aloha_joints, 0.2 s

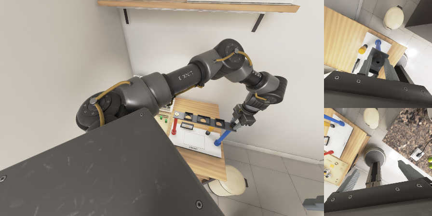R joints 128 28 -92 137 -74 35 -156, 352 -161 536, 0 0 -100, 0 -100 0, 110. L joints 99 4 -127 63 -60 24 -62, 636 132 293, 0 0 -100, -57 -82 -1, 35. Torso joints 920. Base. Head 58 49. Camera 92 65 833, 35 56 -75, 85 -53 0
[1.729, 0.068, -2.224, 1.102, -1.048, 0.415, -1.082, 0.31, 2.240, 0.480, -1.599, 2.387, -1.299, 0.606, -2.729, 1.00, 0.920, 0.000, 0.000, 0.000, 1.008, 0.848]

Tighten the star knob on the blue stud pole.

[1.737, 0.072, -2.241, 1.117, -1.025, 0.428, -1.461, 0.23, 2.241, 0.479, -1.598, 2.387, -1.299, 0.607, -2.727, 1.00, 0.920, 0.000, 0.000, 0.000, 1.006, 0.849]
